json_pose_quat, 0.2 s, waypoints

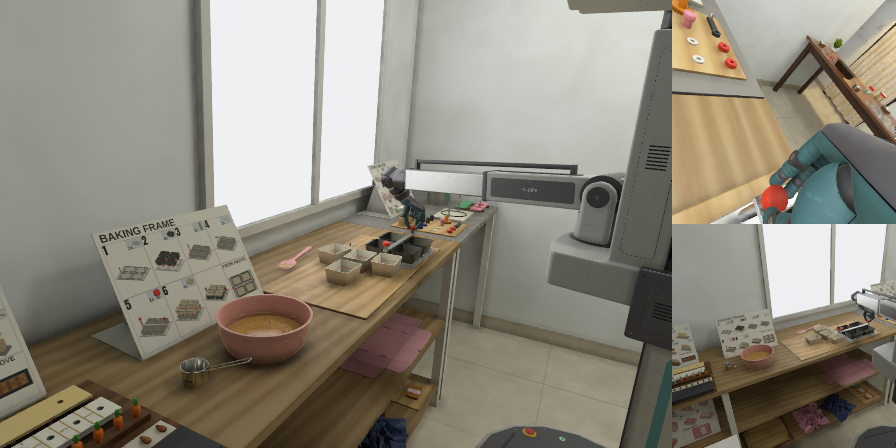R 771 -178 96, 0 0 -100, -66 -75 0, 16, tips 15 30 122, 24 62 123, 5 61 123, -8 28 65, -16 30 57. Base. Camera -222 1418 570, 64 -72 -25, -74 -67 4
{"arm": {"position": [0.771, -0.178, 0.096], "rotation": [0.001, -0.936, 0.352, 0.000], "gripper": 0.016, "thumb": [0.015, 0.030, 0.122], "index": [0.024, 0.062, 0.123], "middle": [0.005, 0.061, 0.123], "ring": [-0.008, 0.028, 0.065], "little": [-0.016, 0.030, 0.057]}, "base": [0.000, 0.000, 0.000]}

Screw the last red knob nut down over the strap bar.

{"arm": {"rotation": [0.003, -0.960, 0.281, -0.001], "gripper": 0.002, "thumb": [0.015, 0.032, 0.121], "index": [0.023, 0.062, 0.122], "middle": [0.005, 0.061, 0.122], "ring": [-0.008, 0.028, 0.064], "little": [-0.016, 0.031, 0.057]}, "base": [0.000, -0.001, 0.000]}
